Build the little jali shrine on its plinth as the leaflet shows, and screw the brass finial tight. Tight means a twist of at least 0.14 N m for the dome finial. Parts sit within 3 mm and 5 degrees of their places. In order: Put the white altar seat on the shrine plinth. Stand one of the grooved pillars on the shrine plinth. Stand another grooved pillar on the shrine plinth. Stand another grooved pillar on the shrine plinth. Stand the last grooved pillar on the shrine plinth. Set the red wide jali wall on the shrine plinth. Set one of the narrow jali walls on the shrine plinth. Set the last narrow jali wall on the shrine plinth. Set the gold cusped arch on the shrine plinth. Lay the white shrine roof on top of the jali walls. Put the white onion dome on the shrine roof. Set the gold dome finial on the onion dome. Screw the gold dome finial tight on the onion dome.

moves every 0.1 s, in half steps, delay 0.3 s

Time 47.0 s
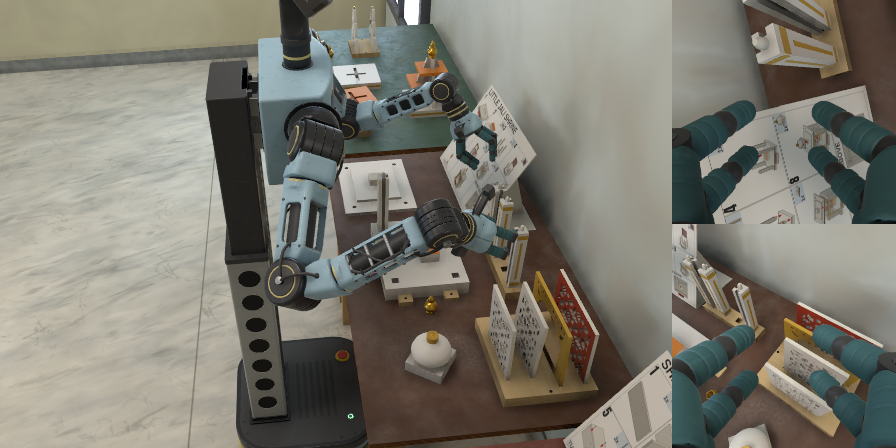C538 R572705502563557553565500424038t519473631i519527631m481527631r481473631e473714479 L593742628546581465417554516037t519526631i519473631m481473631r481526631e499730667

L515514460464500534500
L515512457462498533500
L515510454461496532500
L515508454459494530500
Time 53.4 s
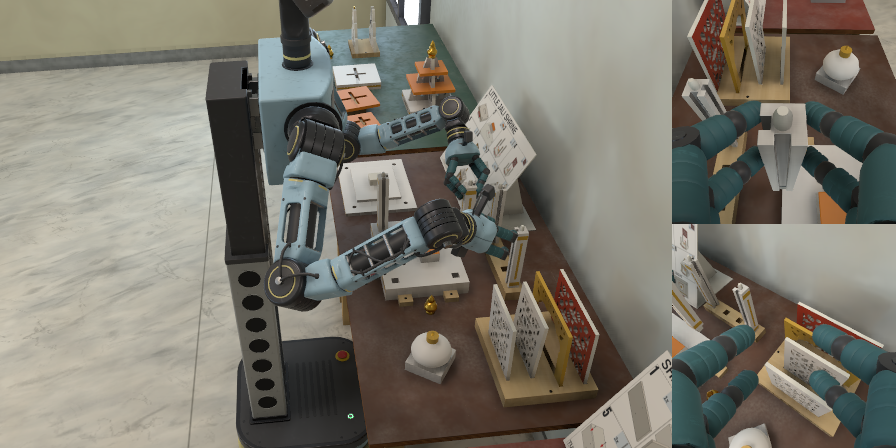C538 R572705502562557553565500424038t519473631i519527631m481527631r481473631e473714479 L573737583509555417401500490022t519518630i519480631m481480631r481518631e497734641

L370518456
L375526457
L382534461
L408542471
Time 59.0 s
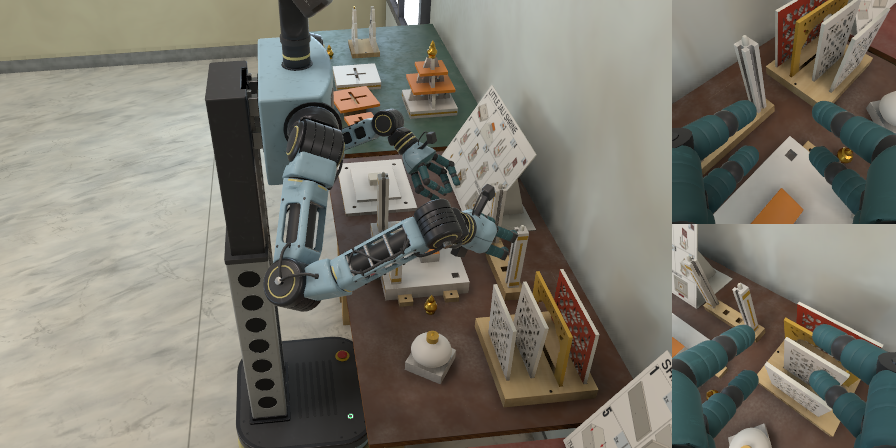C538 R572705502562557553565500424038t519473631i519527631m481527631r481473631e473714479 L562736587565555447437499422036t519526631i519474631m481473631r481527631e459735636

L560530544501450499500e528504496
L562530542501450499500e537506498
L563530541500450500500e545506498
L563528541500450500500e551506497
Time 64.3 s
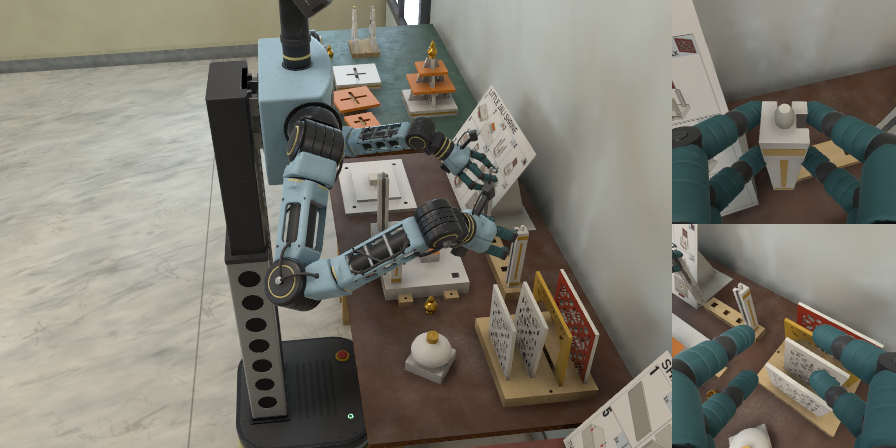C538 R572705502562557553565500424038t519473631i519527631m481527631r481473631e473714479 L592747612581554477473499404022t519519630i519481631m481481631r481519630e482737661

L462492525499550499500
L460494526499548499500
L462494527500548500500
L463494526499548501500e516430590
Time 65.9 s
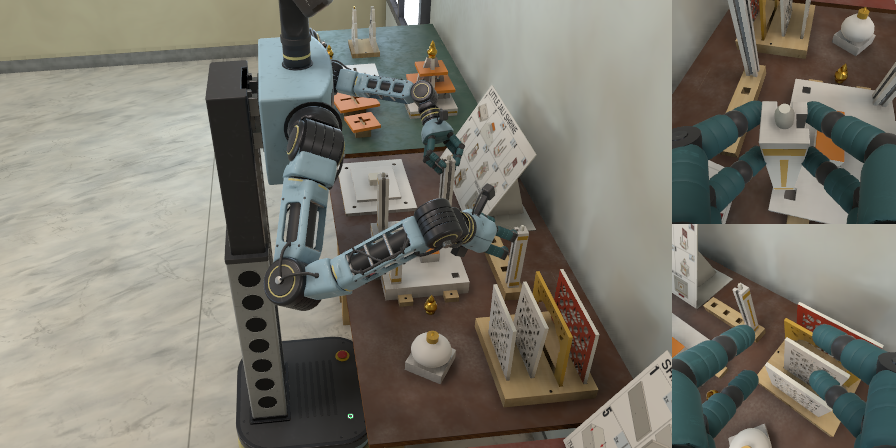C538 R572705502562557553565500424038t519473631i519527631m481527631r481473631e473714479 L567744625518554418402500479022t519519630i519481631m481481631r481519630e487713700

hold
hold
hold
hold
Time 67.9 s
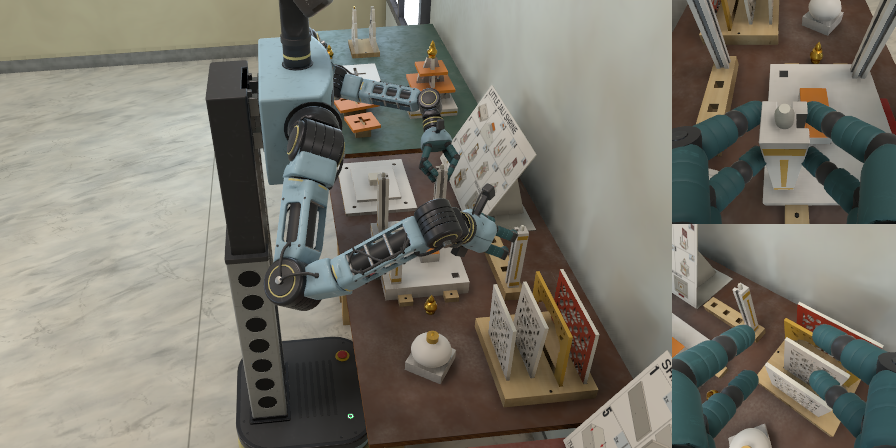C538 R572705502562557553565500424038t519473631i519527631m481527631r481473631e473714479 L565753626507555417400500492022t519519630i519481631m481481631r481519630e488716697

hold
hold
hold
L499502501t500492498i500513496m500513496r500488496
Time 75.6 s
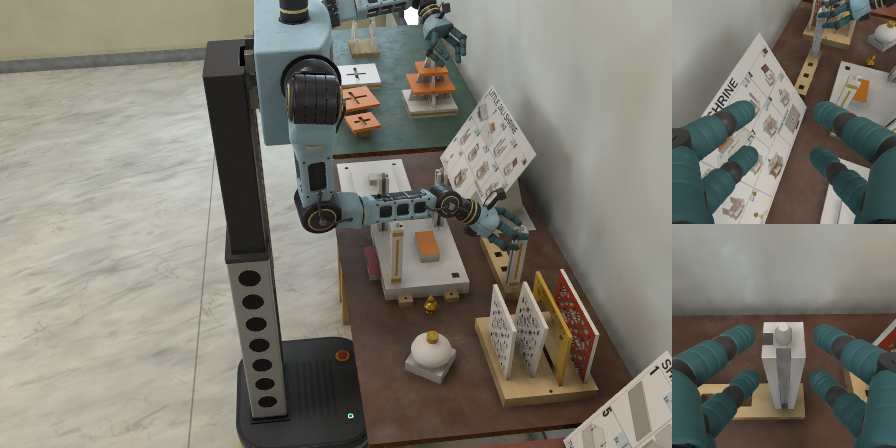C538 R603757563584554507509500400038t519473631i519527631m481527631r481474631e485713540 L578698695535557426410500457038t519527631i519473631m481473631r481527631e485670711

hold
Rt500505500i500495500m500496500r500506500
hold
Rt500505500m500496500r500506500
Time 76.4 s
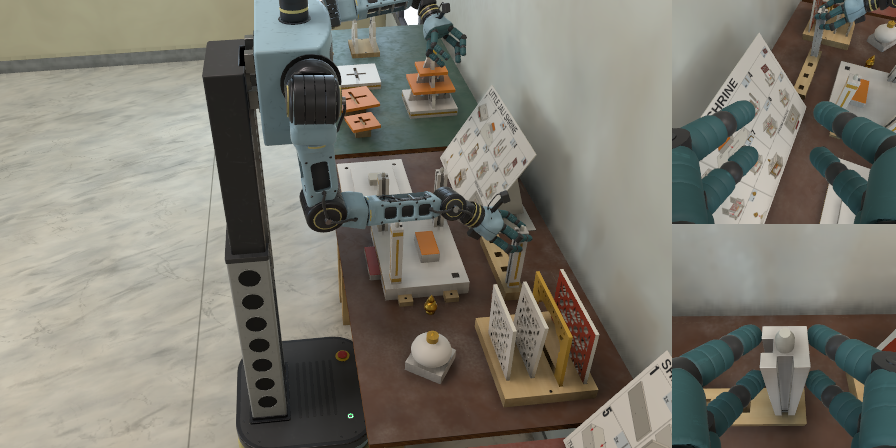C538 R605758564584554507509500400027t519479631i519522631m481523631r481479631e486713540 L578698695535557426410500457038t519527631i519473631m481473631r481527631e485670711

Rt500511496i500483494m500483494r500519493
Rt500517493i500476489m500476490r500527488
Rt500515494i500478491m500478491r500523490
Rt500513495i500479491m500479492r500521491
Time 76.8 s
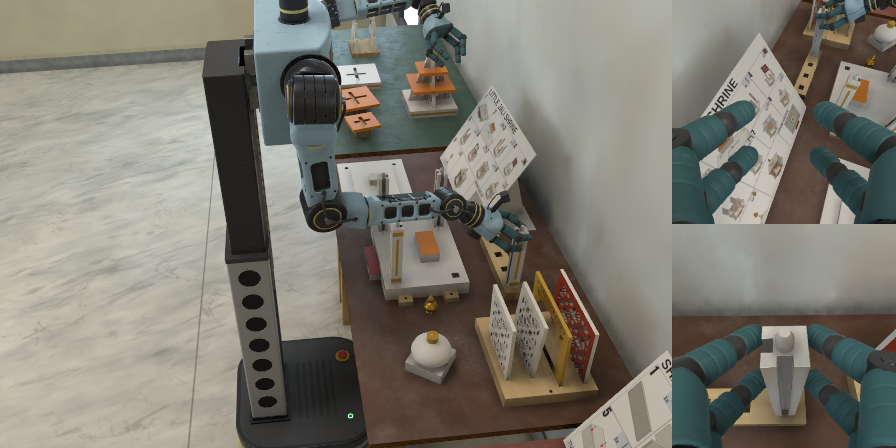C538 R604758564584554507509500400024t519481631i519520631m481521631r481481631e486713540 L578698695535557426410500457038t519527631i519473631m481473631r481527631e485670711

Ri500480492m500480492
Rt500512496
Rr500520492
hold
R499488499
R499470499
R493454499
R486442501e485502489
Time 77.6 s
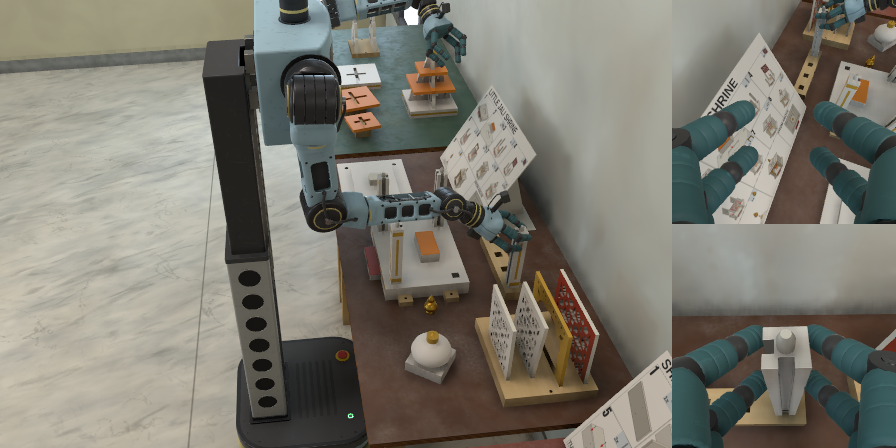C538 R605758564584554507509500400022t519482630i519520631m481521631r481482631e486713540 L578698695535557426410500457038t519527631i519473631m481473631r481527631e485670711

R462444503
R427458512
R398470518
R377478523
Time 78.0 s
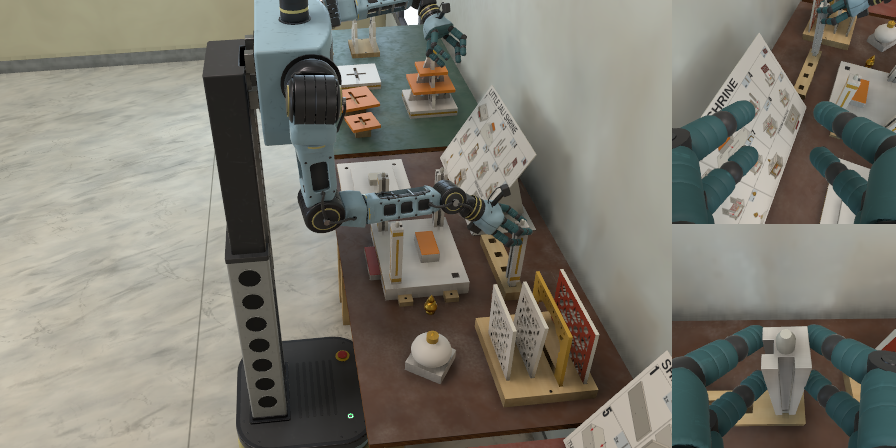C538 R603751564584554507509500400022t519482630i519520631m481521631r481482631e483713539 L578698695535557426410500457038t519527631i519473631m481473631r481527631e485670711

R371482524e385472502
R371484524e389466491
R391496520e406466491
R420516514e435472495
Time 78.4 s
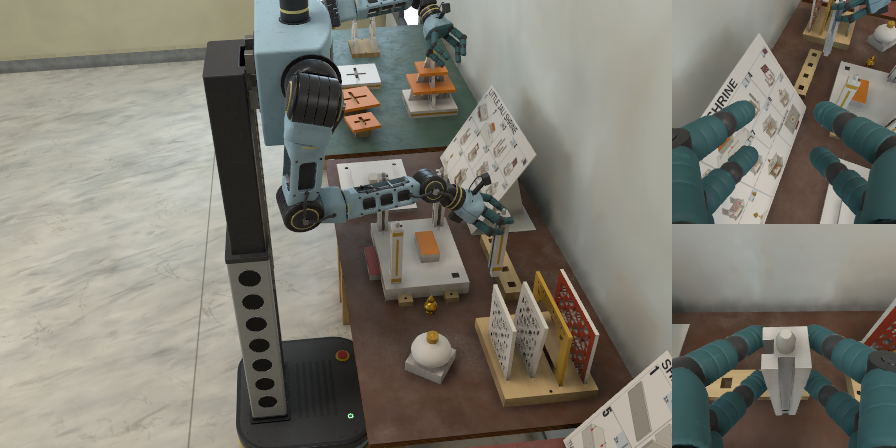C538 R590746566584554507509500400022t519482630i519520631m481521631r481482631e470711540 L578698695535557426410500457038t519527631i519473631m481473631r481527631e485670711

R451526507e463484496
R475522504
R489510501
hold
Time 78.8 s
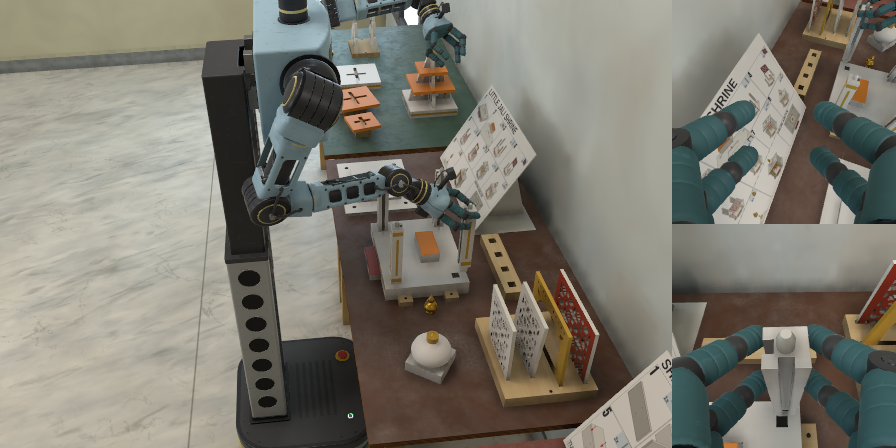C538 R571746570584554507509500400022t519482630i519520631m481521631r481482631e453706539 L577698695535557426410500457038t519527631i519473631m481473631r481527631e486670711

hold
hold
R499506499
R500514500499502501500e507502504
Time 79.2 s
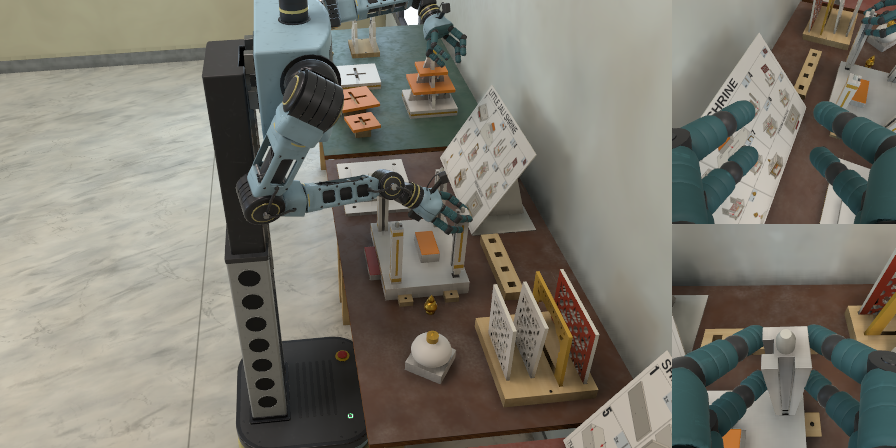C538 R569748570584554507509500400022t519482630i519520631m481521631r481482631e452705539 L578698695535557426410500457038t519527631i519473631m481473631r481527631e486670711

R500518500e508504500
R497520500e510504495
R497520497500502500500e507504495
R497522497e506502500
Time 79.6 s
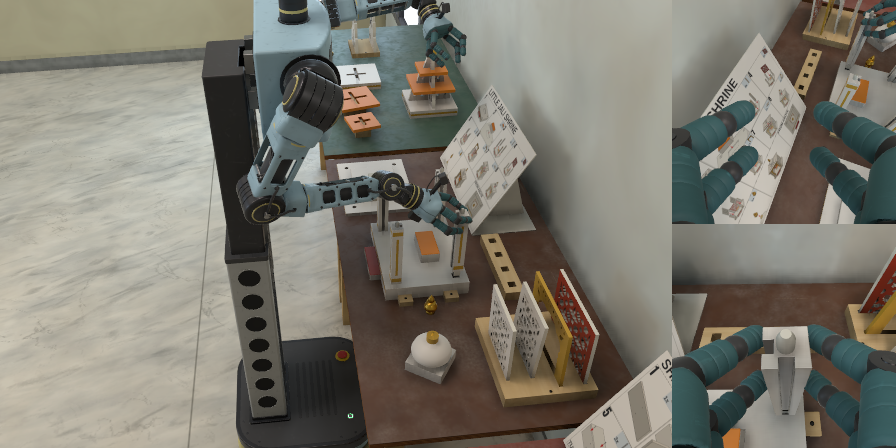C538 R569749571584555506508500400022t519482630i519520631m481521631r481482631e453706539 L578698695535557426410500457038t519527631i519473631m481473631r481527631e486670711

R497524497e504502504
R499524499
R499518499
hold
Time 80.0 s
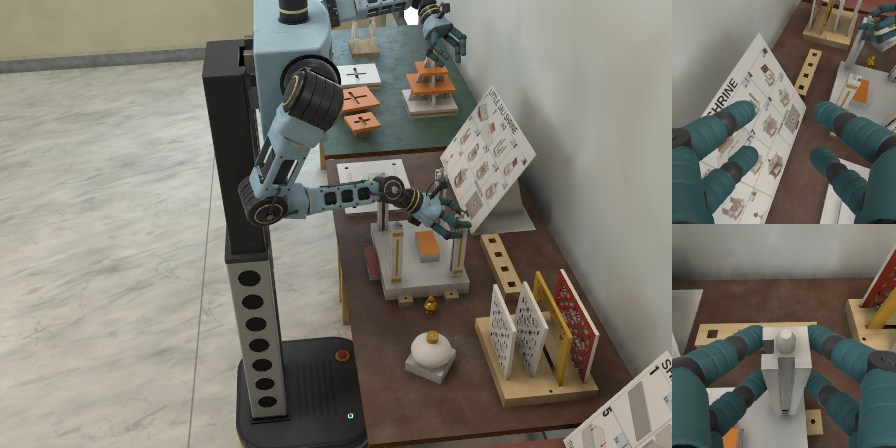C538 R569753571584555506507499400022t519482630i519520631m481521631r481482631e454706538 L578698695535557426410500457038t519527631i519473631m481473631r481527631e485670711

hold
hold
hold
R498502496t500508497i500485494m500485494r500515494
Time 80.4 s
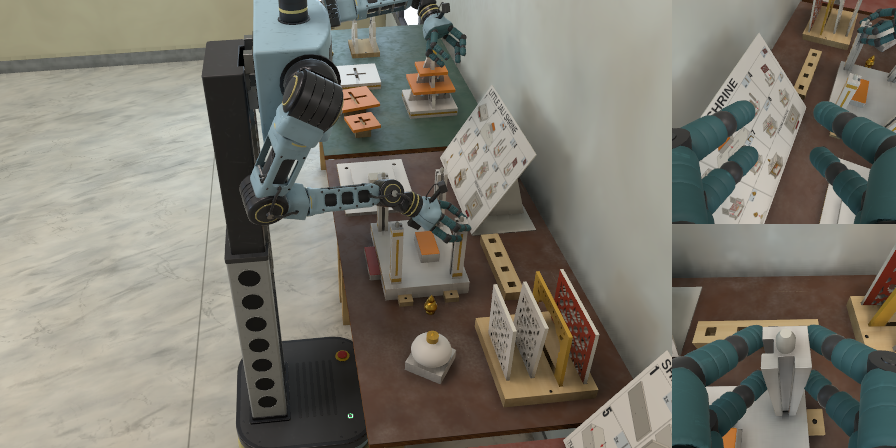C538 R569755571584554506507499400022t519482630i519520631m481521631r481482631e454706539 L577698695535557426410500457038t519527631i519473631m481473631r481527631e486670711

R497500497t500503499i500495498m500495498r500505498
Rt500499500i500501500m500501500r500499500
Rt500497500i500503500m500503500r500497500
Rt500495500i500505500m500505500r500495500
Rt500493500i500506500m500506500r500492500
Ri500504500m500504500
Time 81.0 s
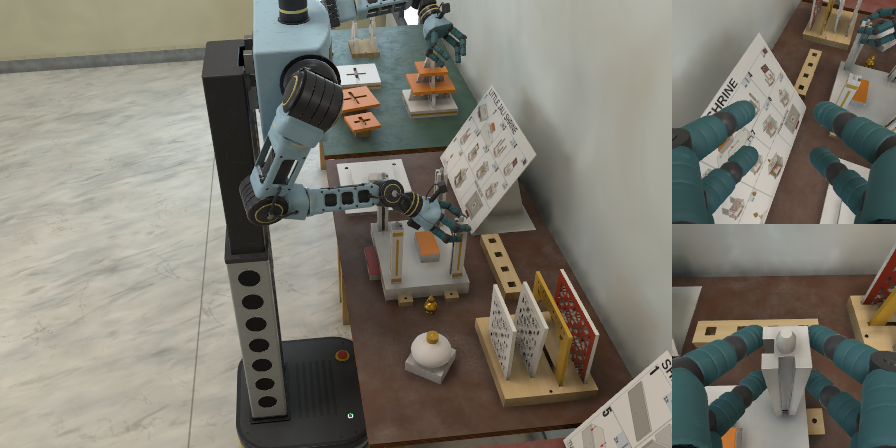C538 R569755571584555506507499400025t519480630i519522631m481522631r481481631e454706539 L578698695535557426410500457038t519527631i519473631m481473631r481527631e486670711

Rm500502500r500496500
hold
hold
R500472497
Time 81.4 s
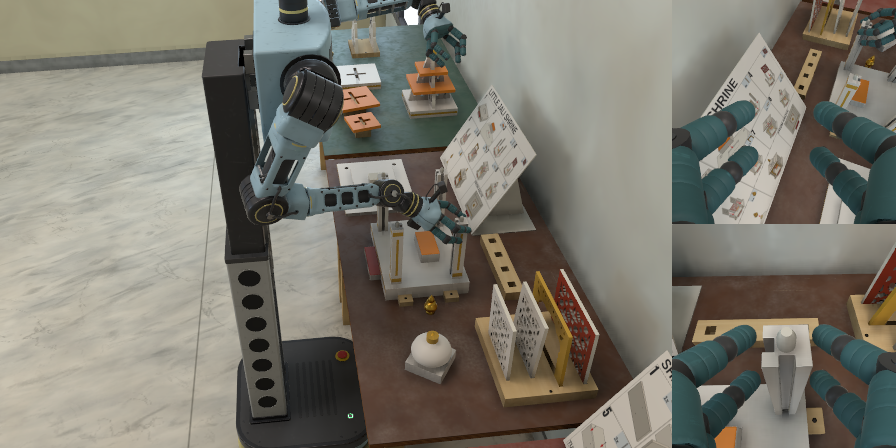C538 R569755571584555506507499400038t519473631i519527631m481527631r481473631e454706539 L578698695535557426410500457038t519527631i519473631m481473631r481527631e486670711

R500444497
R500418494
R502406489e497502476
R513394471500500497500e507506466
R522386452500498494500e518510457
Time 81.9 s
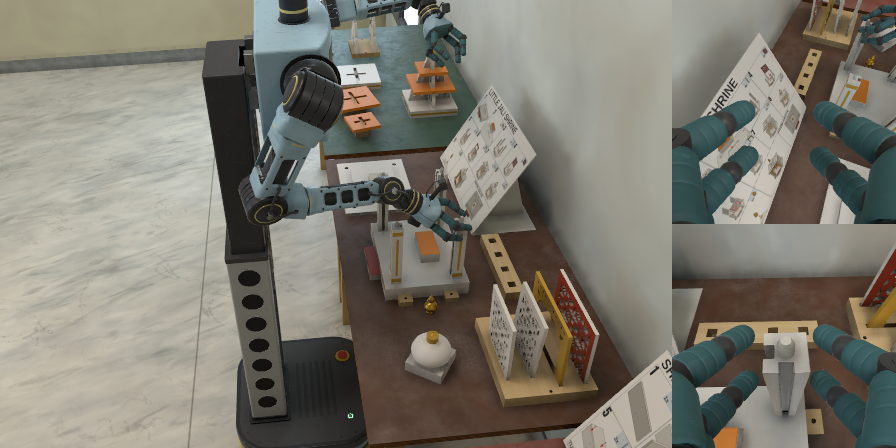C538 R569750571583555506507499400038t519473631i519527631m481527631r481473631e453706538 L578698695535557426410500457038t519527631i519473631m481473631r481527631e486670711

R529380438e527514452
R535378435500498494500e542518454
R552382442500500494500e568526470
R570388453501500493500e595530484
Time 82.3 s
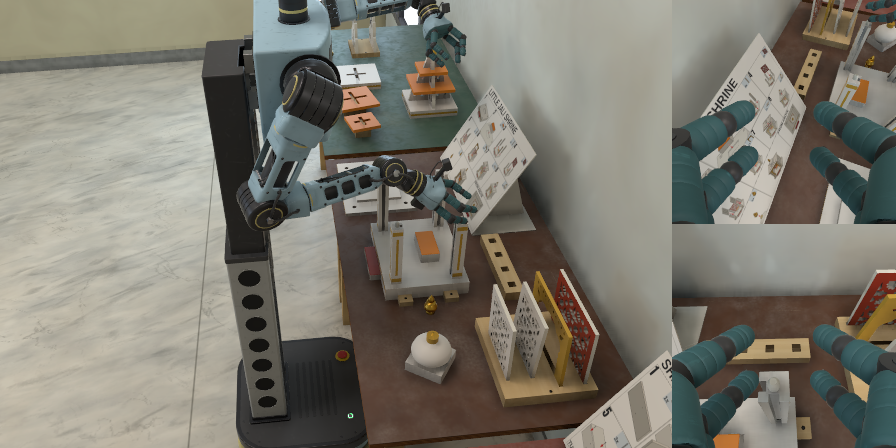C538 R571733566584554506507499400038t519473631i519527631m481527631r481473631e455707531 L577698695535557426410500457038t519527631i519473631m481473631r481527631e486670711

R582394450
R583402438501498493500
R572416414
R557430389501498493500
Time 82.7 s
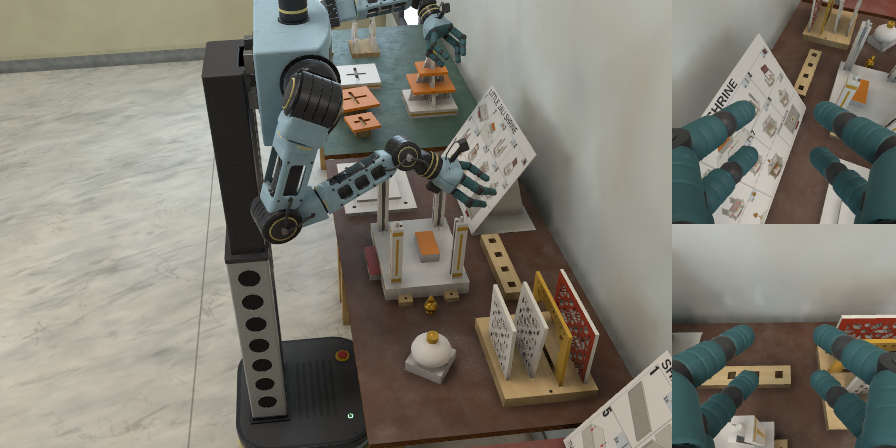C538 R580714557586551506508499400038t519473631i519527631m481527631r481473631e468712527 L577698695535557426410500457038t519527631i519473631m481473631r481527631e486670711

R535452372502500491500e532490429
R516470366501500490500
R500484381501500490500
R491492406500500492500
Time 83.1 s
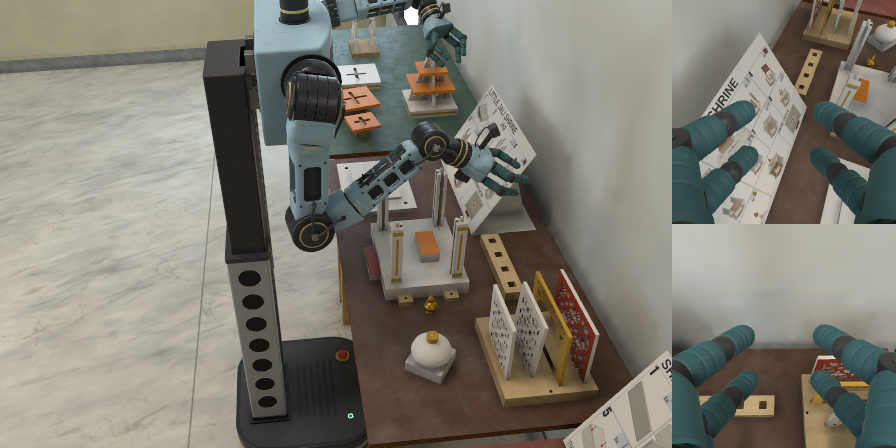C538 R592702546587549508509499400038t519473631i519527631m481527631r481473631e480713522 L578698695535557426410500457038t519527631i519473631m481473631r481527631e485670711

R490496440
hold
hold
hold
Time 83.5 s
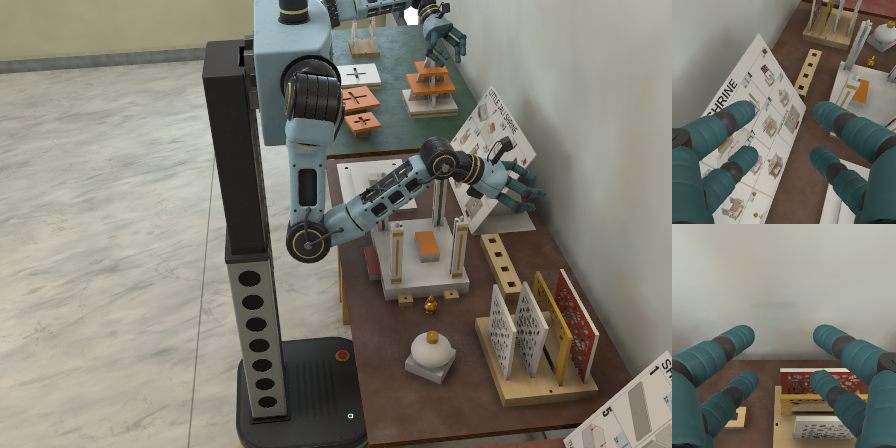C538 R593698525589545509510500400038t519473631i519527631m481527631r481473631e477710510 L577698695535557426410500457038t519527631i519473631m481473631r481527631e485670711

hold
hold
hold
B500500499
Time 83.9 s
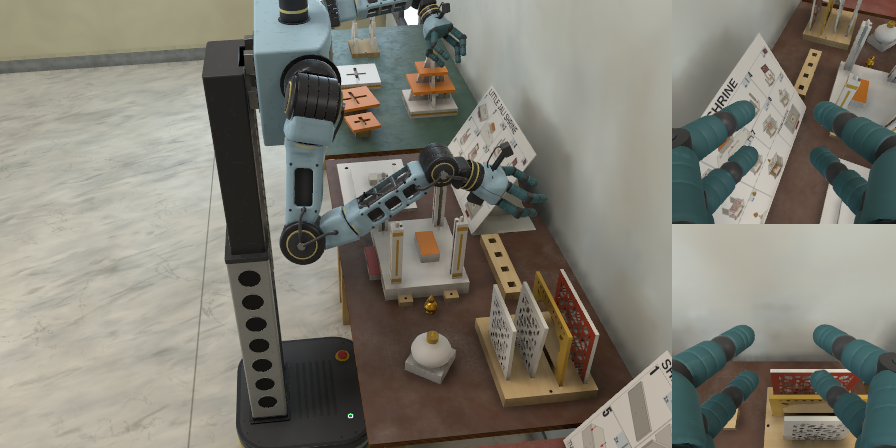C538 R593698523589544508509499400038t519473631i519527631m481527631r481473631e476709509 L578698695535557426410500457038t519527631i519473631m481473631r481527631e485670711

B501497493
B502491483
R500502494 B503484471
B503479459
B504474448
B505469439
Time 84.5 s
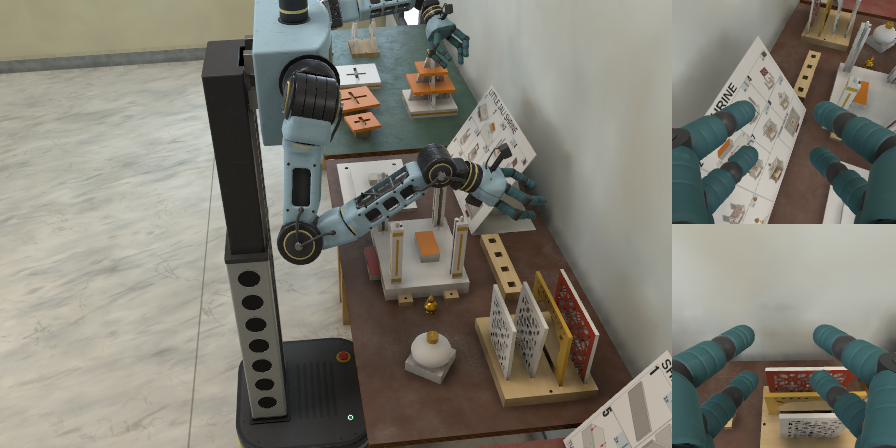C538 R592698519590544506507499400038t519473631i519527631m481527631r481473631e475709507 L580698692534557425409500459038t519527631i519473631m481473631r481527631e489670709

B505465432
B505462428
B506461425
B506461424
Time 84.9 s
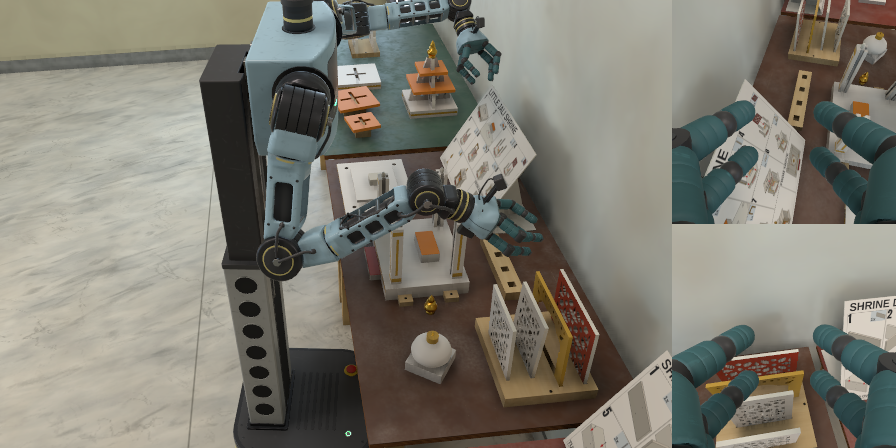C538 R580698483589544490489499401038t519473631i519527631m481527631r481473631e461709491 L600698655520557420403500476038t519527631i519473631m481473631r481527631e516670686

L496498499 B505462425
L496498502500500500500 B505463428
B505466434
B504470442
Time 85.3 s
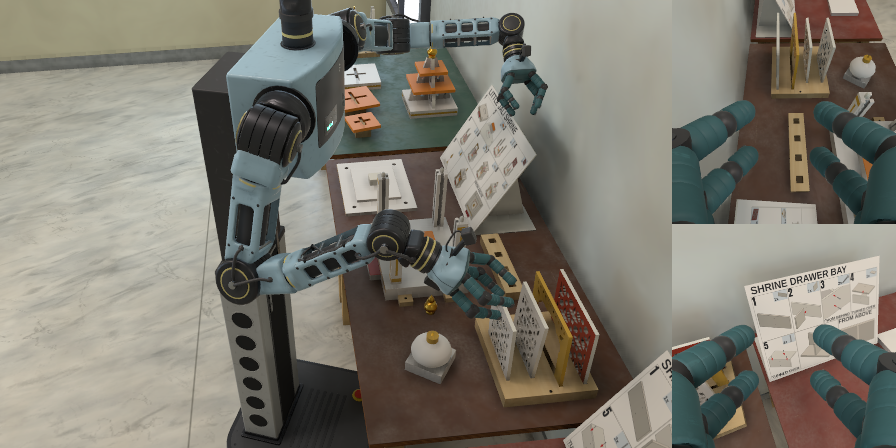C538 R557698442585544470467499406038t519473631i519527631m481527631r481473631e442709477 L614698605501557418400500499038t519527631i519473631m481473631r481527631e540670654

B504475451
B503481461
B502487473
B501493486
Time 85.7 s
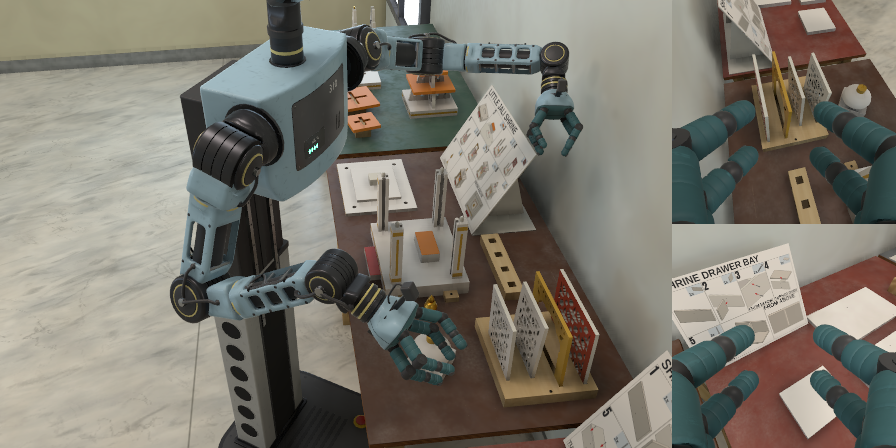C538 R530698412578544455450500414038t519473631i519527631m481527631r481473631e425709469 L617698561485558420402500518038t519527631i519473631m481473631r481527631e553670626

hold
hold
hold
hold
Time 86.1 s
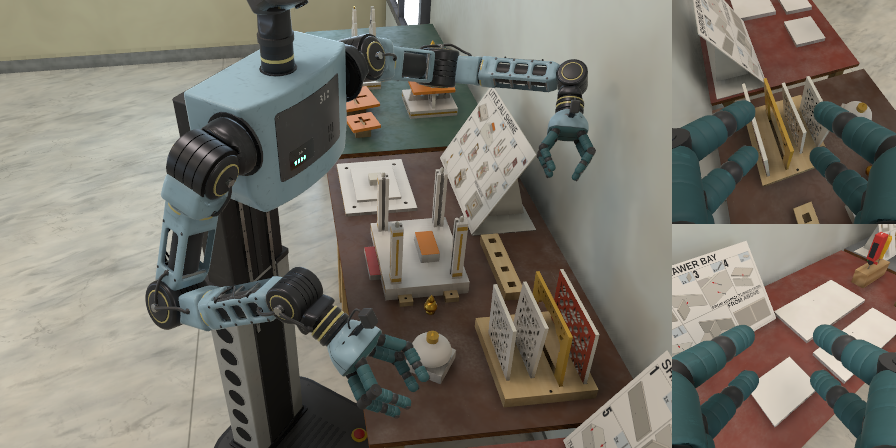C538 R518698403574544449444500417038t519473631i519527631m481527631r481473631e420709468 L616698546480558421403500525038t519527631i519473631m481473631r481527631e556670617

L496498496
hold
hold
hold
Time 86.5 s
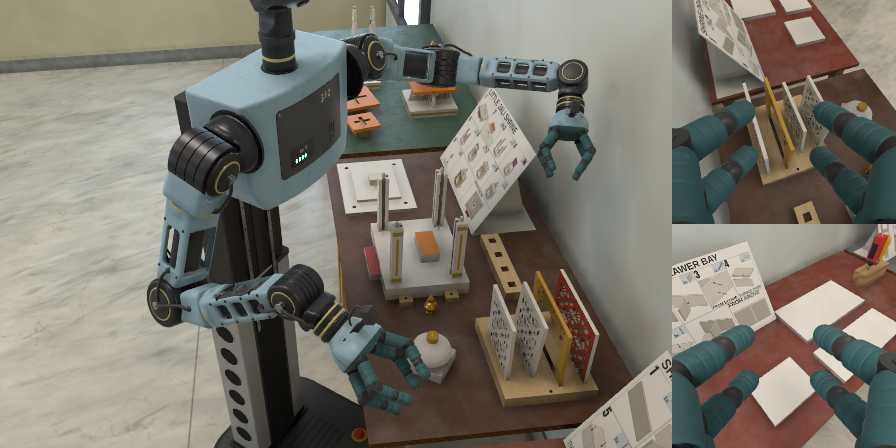C538 R519698404574544449444499417038t519473631i519527631m481527631r481473631e420710468 L617698547480557420403500525038t519527631i519473631m481473631r481527631e556670617

hold
R474498498 L499522483506496500500t500490500i500510500m500505500r500490500
R449500494 L504546463513490498500
R417500490 L507576439520484496500t500494500i500505500m500505500r500494500
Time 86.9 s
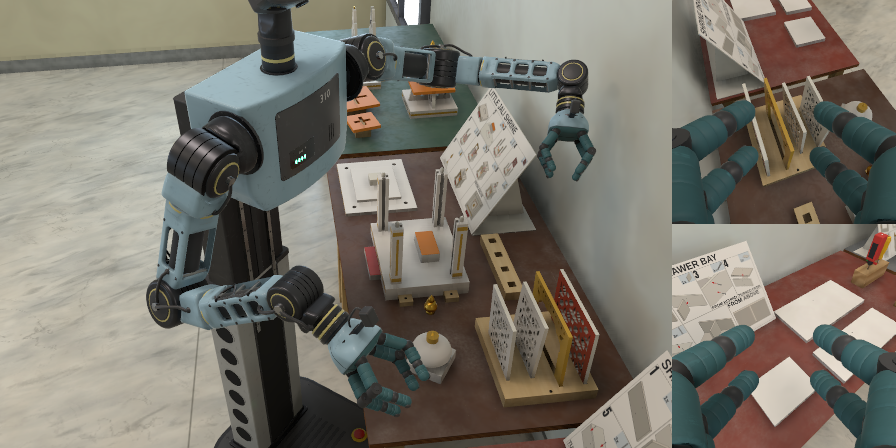C538 R519698404574544449444499417038t519473631i519527631m481527631r481473631e420710468 L617698547480557421403500525038t519527631i519473631m481473631r481527631e556670617

R396500487 L509594424525480493500t500497500i500504500m500505500r500496500
R386500486 L510606415528478493500m500505500
R387500487 L514612410531476493500t500501500i500501500m500501500r500499500
R402498489 L515614409531474493500t500496499i500508498m500507498r500492498
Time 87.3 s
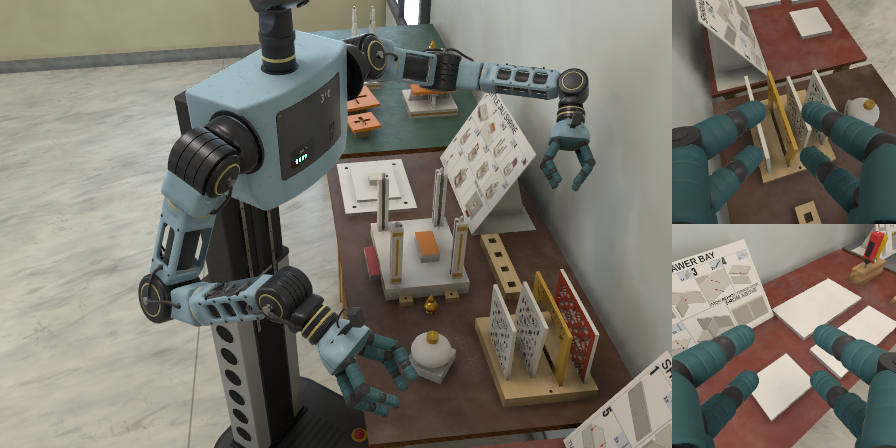C538 R511698403574544449444500417038t519473631i519527631m481527631r481473631e411706471 L618707541484563424402499519022t519519631i519481631m481478631r481519631e557673614

R423498493 L515616409531474493500t500501500i500501500m500501500r500500501
R452498494500502500500 L515614409529474491500t500495499i500508498m500508498r500493498
R474500496 L514610413529476491500t500502501i500498501m500499501r500502501
L512594424525480493500t500497499i500505498m500505498r500494498
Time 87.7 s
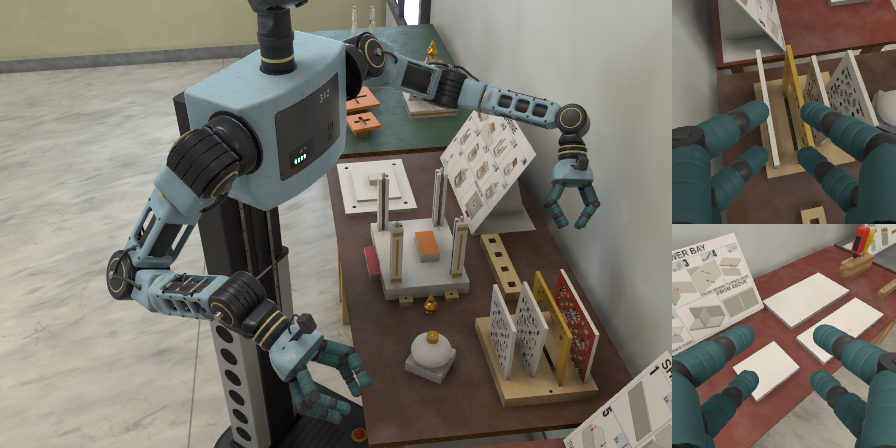C538 R494698401574544450444500417038t519473631i519527631m481527631r481473631e398699477 L621726527495575434400499507016t519517630i519484630m481482630r481515630e560680602

L508574440519484493500t500501501i500496501m500498501r500503501
L504546463514488494500m500498501r500503501
hold
hold
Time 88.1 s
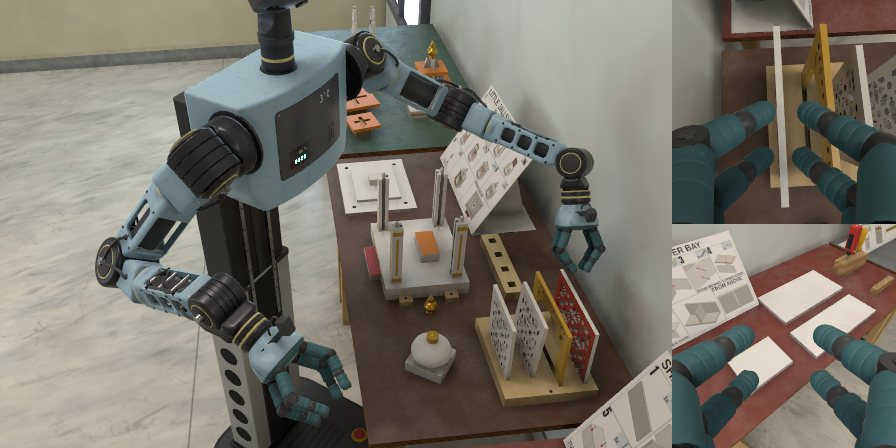C538 R490698400574544449444500417038t519473631i519527631m481527631r481473631e396698479 L624743513504584446400502495013t519516630i519487630m481486630r481513630e561685588

hold
L499500501500500500500
R499500501
hold
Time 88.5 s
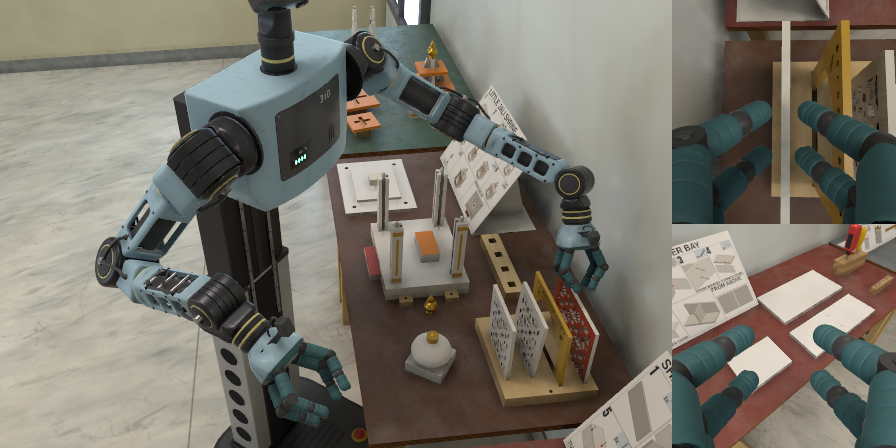C538 R489698400574544449443500418038t519473631i519527631m481527631r481473631e396698479 L624747510508586450401504491017t519517631i519484631m481483631r481516631e561685585

hold
hold
hold
R499500504 L499498504
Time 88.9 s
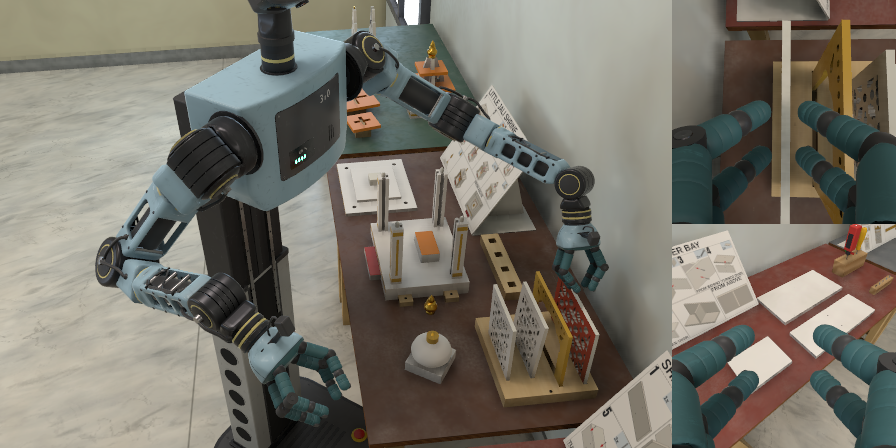C538 R489698400574544449443500418038t519473631i519527631m481527631r481473631e396698479 L624748510508586450400504491017t519517631i519483631m481483631r481517631e561685585

hold
L500500503
hold
hold
L499498501
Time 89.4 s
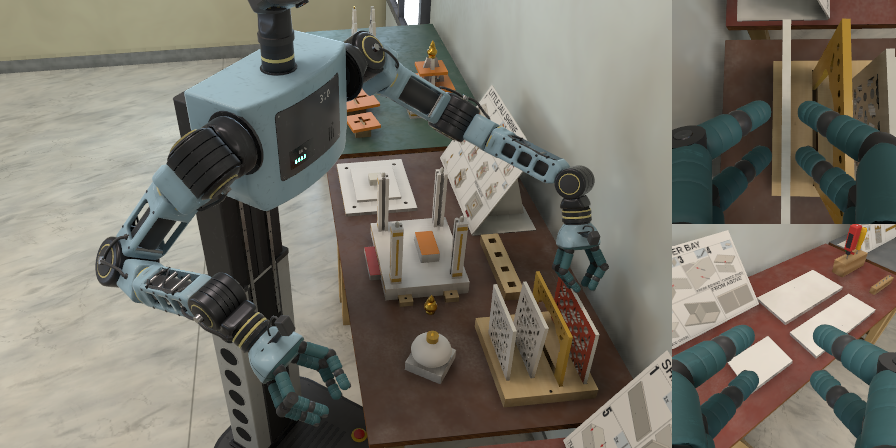C538 R490698401574544449443500418038t519473631i519527631m481527631r481473631e396698480 L624748510508586450400504491017t519517631i519483631m481483631r481517631e561685585

hold
L497508500
L497524497
L497540494
L498548493
L498548493
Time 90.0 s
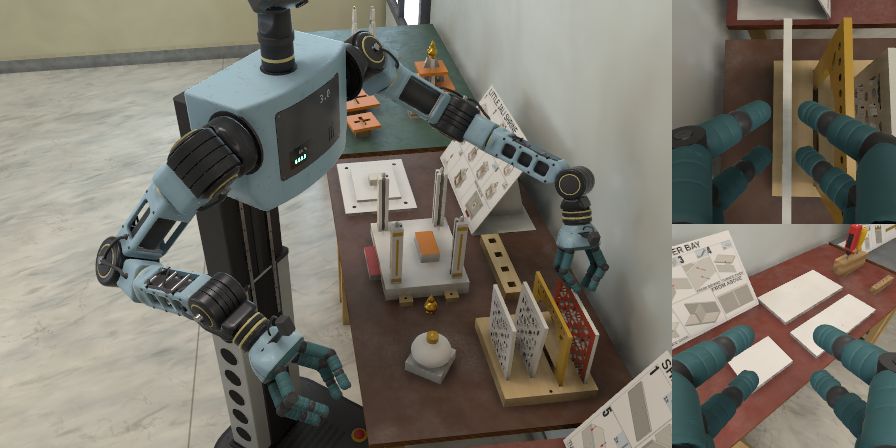C538 R490698401574544449443500418038t519473631i519527631m481527631r481473631e396698480 L624749510508586450400504491017t519517631i519483631m481483631r481517631e561686584

L497546494
L497538497
L499526499
hold
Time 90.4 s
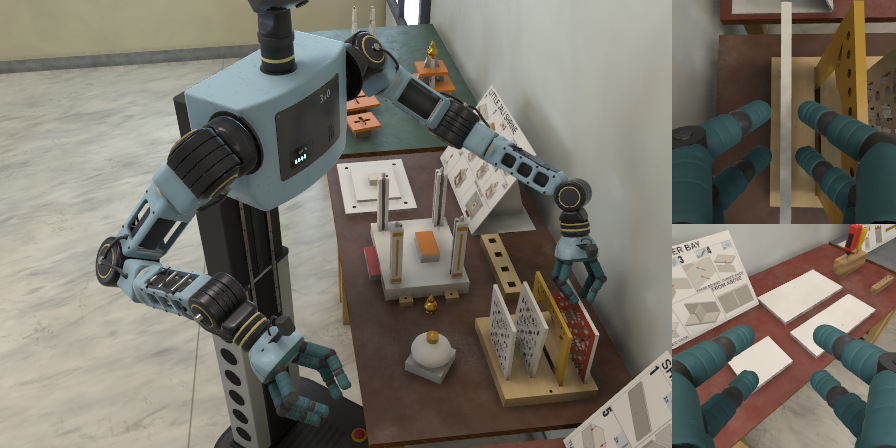C538 R490698401574544449443500418038t519473631i519527631m481527631r481473631e396698480 L625757509508586450400504491017t519517631i519483631m481483631r481517631e560687579

hold
hold
hold
Lt500495500i500505500m500505500r500495500
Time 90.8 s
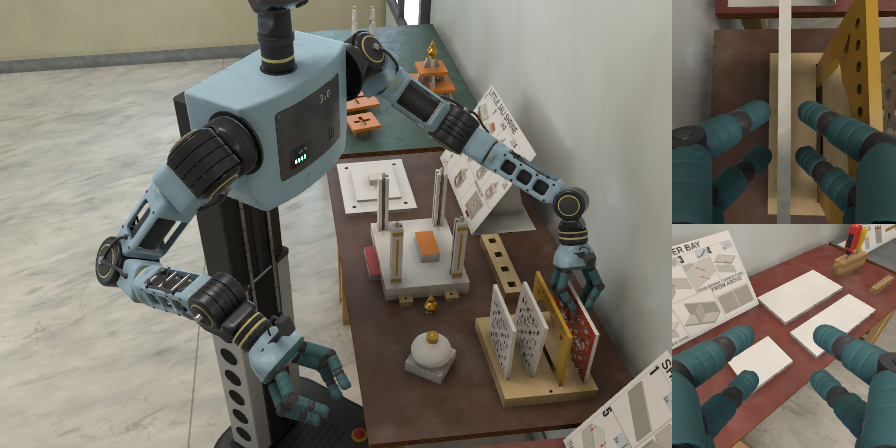C538 R490698401574544449443500418038t519473631i519527631m481527631r481473631e396698480 L625760508508586450400504491017t519517631i519483631m481483631r481517631e560688577

hold
Lt500495500m500505500r500495500
Lt500495500i500505500m500505500r500495500
Lt500495500i500505500m500505500r500495500
Lt500497500m500505500r500495500
Lt500495498i500507497m500507497r500493497
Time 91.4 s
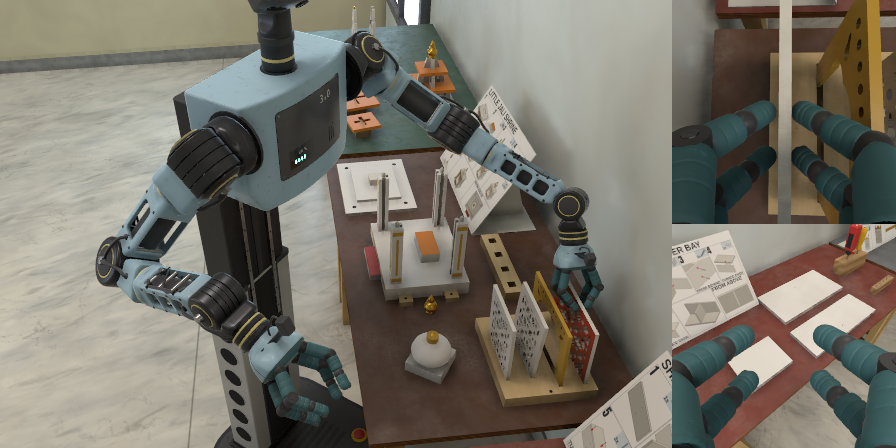C538 R490698401574544449443500418038t519473631i519527631m481527631r481473631e396698480 L625760508508586450400504491008t519512631i519488631m481488631r481512631e560688577

L497500500t500487493i500520489m500520489r500481489
Lt500480488i500530480m500531480r500470480
Lt500478487i500532478m500532478r500468478
Li500531479r500469479
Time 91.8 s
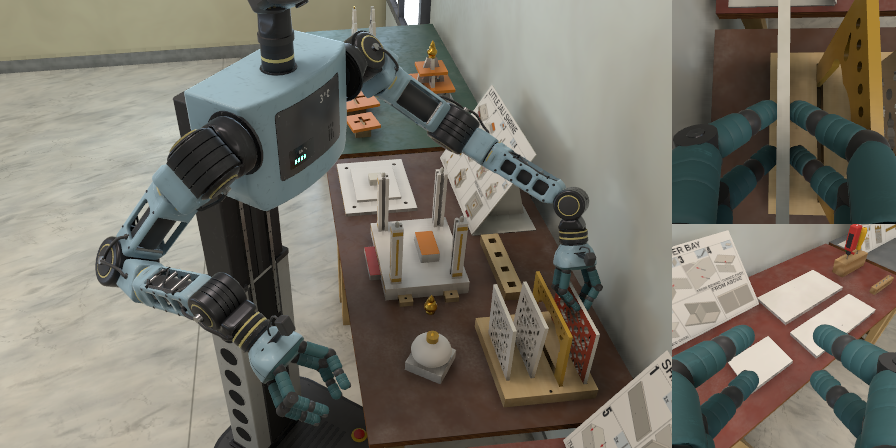C538 R490698401574544449443500418038t519473631i519527631m481527631r481473631e396698480 L625760508508586450400504491003t519509631i519490631m481490631r481509631e560688577

Lt500480488
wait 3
Le495506493
Le489512488
Le484518482
hold
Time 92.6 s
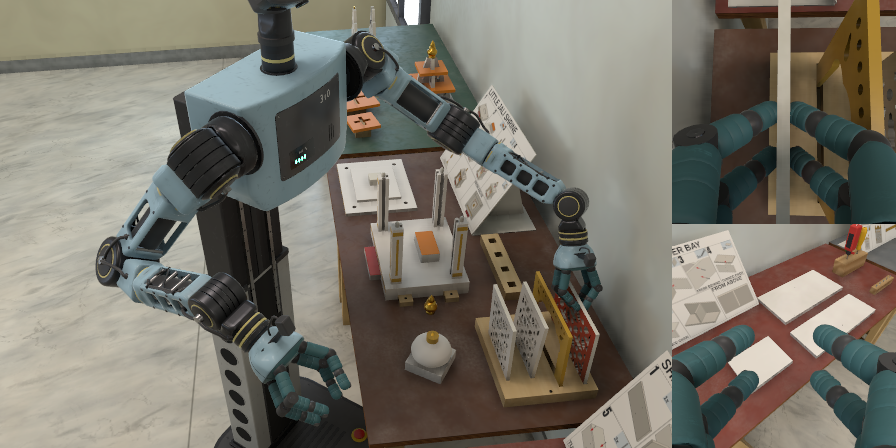C538 R490698401574544449443500418038t519473631i519527631m481527631r481473631e396698480 L625761508508586450400504491001t519508630i519491630m481491631r481509631e560688576

hold
hold
hold
hold
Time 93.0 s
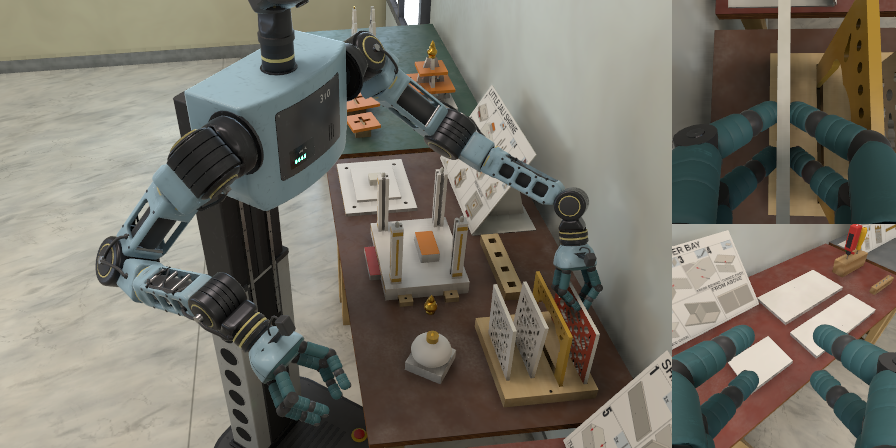C538 R490698401574544449443500418038t519473631i519527631m481527631r481473631e396698480 L624760508508586450400504491001t519508630i519491630m481491631r481509631e558690574

L499478501
L497458503
L498438509
L495428517
L495426550
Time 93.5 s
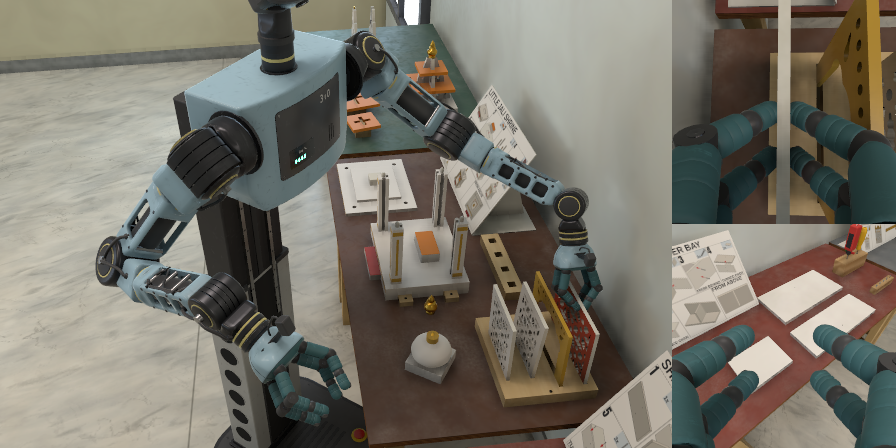C538 R490698401574544449443500418038t519473631i519527631m481527631r481473631e396698480 L624760508508586450400504491001t519508630i519491630m481491631r481509631e558690575

L494426581500500503500e493496580
L493428607
R497498503 L493426618
L494426624
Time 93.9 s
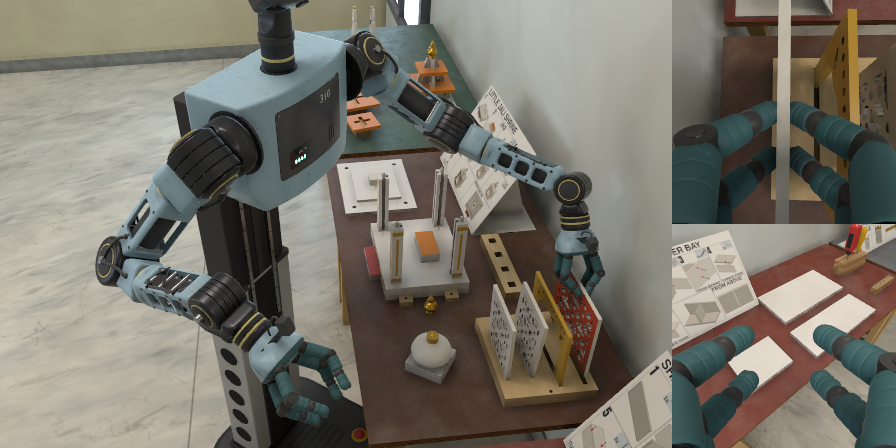C538 R490698401574544449444500417038t519473631i519527631m481527631r481473631e396698480 L624748513509586450401505491001t519508630i519491630m481491631r481509631e557690586

L492426625
L492426625
L491426624500502503500
L491426624
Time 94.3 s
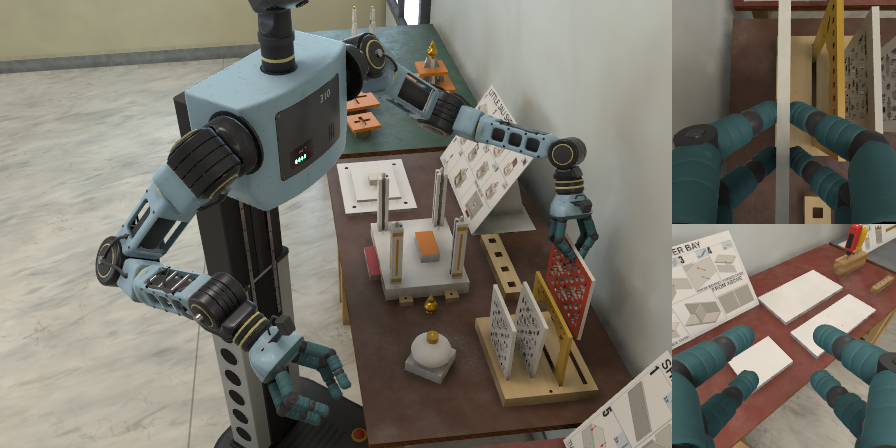C538 R490698401574544449444500417038t519473631i519527631m481527631r481473631e396698480 L623737531508586450401504490001t519508630i519491630m481491631r481509631e554687603

L488426624
L476428622
L461430615500500503500
L437436605500502503500
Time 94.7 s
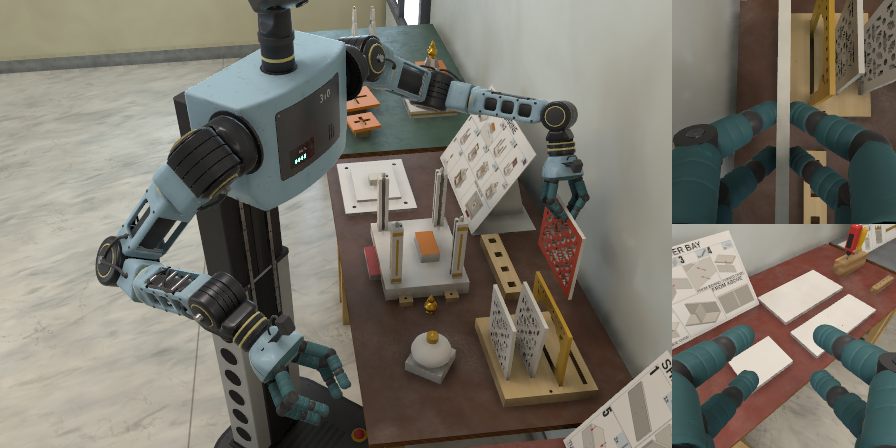C538 R490698401574544449444500417038t519473631i519527631m481527631r481473631e396698480 L622725552507586450401503490001t519508630i519491630m481491631r481509631e550679618

L416442594
L397450582500502503500
L385456577
L379462574
